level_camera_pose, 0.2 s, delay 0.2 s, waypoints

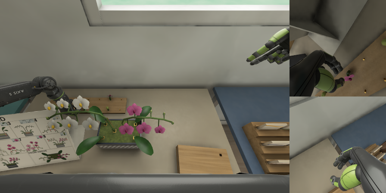R 367 250 335, -55 83 -1, 74 50 44, 25, tips 15 27 124, 23 67 125, 6 67 125, -10 40 66, -21 39 60. L -395 598 352, 26 81 52, 1 -54 84, 16, tips 15 -31 124, 24 -62 125, 6 -63 125, -10 -40 66, -21 -39 60. Base. Head 0 54. Camera 685, 0 81 58, 100 0 0
R592562334445583499574550544025t500500500i500500500m500500500r500500500l500500500 L401649338526581552501446584016t500500500i500500500m500500500r500500500l500500500 B500500500 E500500

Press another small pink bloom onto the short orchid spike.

R592562334445584499575550545025t500500499m500499500l500500499 L403652340527581552502446584017r500499499
